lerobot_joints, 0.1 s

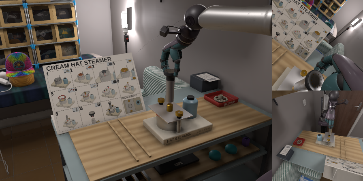R joints -56 8 -44 86 -7 53 22, 543 118 272, -1 1 -100, 100 -9 -1, 46, tips 14 15 124, 24 76 125, 6 76 125, -10 43 56, -22 42 51. Torso joints 592. Base. Camera -161 690 586, 79 -47 -40, -52 -85 -2
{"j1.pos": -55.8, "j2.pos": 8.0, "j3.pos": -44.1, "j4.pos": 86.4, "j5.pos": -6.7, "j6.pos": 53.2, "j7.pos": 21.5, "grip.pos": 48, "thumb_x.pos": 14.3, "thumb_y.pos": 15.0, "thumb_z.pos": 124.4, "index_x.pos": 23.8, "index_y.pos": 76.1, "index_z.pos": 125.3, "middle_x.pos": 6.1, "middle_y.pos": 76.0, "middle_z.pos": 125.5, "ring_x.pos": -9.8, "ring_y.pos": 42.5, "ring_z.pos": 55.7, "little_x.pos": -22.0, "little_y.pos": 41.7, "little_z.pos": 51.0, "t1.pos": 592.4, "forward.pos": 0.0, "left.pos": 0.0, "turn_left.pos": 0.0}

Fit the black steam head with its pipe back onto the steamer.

{"j1.pos": -56.2, "j2.pos": 8.0, "j3.pos": -44.1, "j4.pos": 87.6, "j5.pos": -7.7, "j6.pos": 52.1, "j7.pos": 22.3, "grip.pos": 33, "thumb_x.pos": 15.7, "thumb_y.pos": 37.8, "thumb_z.pos": 120.4, "index_x.pos": 22.2, "index_y.pos": 63.4, "index_z.pos": 122.7, "middle_x.pos": 6.0, "middle_y.pos": 65.6, "middle_z.pos": 123.0, "ring_x.pos": -9.9, "ring_y.pos": 42.0, "ring_z.pos": 56.0, "little_x.pos": -21.7, "little_y.pos": 41.7, "little_z.pos": 50.9, "t1.pos": 592.4, "forward.pos": -0.1, "left.pos": 0.0, "turn_left.pos": 0.0}
